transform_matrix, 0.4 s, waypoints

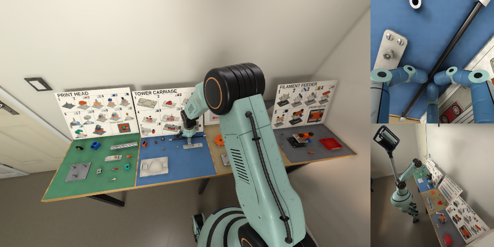R 500 119 1, 12 0 -99, 99 0 12, 10, tips 0 -16 131, 10 6 131, -10 6 130. Base. Head -8 50. Camera 47 199 696, 64 -9 -77, -14 -99 0
matrix: 0.002 0.993 0.121 0.500 1.000 -0.002 0.004 0.119 0.004 0.121 -0.993 0.001; gripper: 0.010; thumb: 0.000 -0.016 0.131; index: 0.010 0.006 0.131; middle: -0.010 0.006 0.130
base: 0.000 0.000 0.000
head: -0.138 0.873

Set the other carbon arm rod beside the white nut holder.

matrix: 0.002 0.992 0.123 0.500 1.000 -0.002 0.004 0.119 0.004 0.123 -0.992 0.002; gripper: 0.026; thumb: 0.000 -0.022 0.133; index: 0.017 0.010 0.132; middle: -0.018 0.011 0.133
head: -0.135 0.874
